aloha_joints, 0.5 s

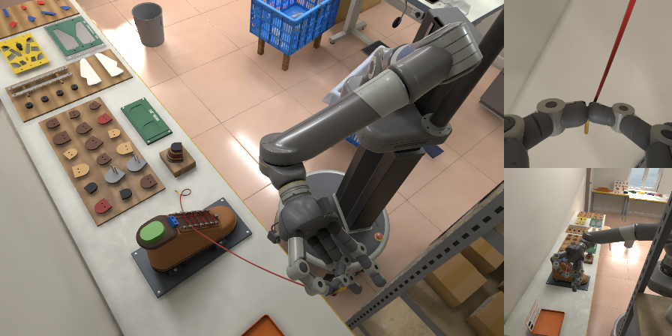R joints -75 42 -54 92 -28 -98 -24, 497 628 494, -9 99 -14, -86 -15 -49, 0, tips 0 -11 158, 30 106 172, 0 8 161, -30 100 174. Torso joints 865. Base. Camera 701 771 1128, -16 -55 -82, -98 21 5
[-1.305, 0.741, -0.949, 1.608, -0.490, -1.703, -0.419, 0.00, 0.000, -0.011, 0.158, 0.030, 0.106, 0.172, 0.000, 0.008, 0.161, -0.030, 0.100, 0.174, 0.865, 0.000, 0.000, 0.000]

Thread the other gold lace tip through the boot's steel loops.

[-1.316, 0.710, -0.921, 1.752, -0.461, -1.647, -0.381, 0.00, 0.000, -0.008, 0.156, 0.030, 0.111, 0.168, 0.000, 0.001, 0.157, -0.030, 0.100, 0.173, 0.865, 0.000, 0.000, 0.000]
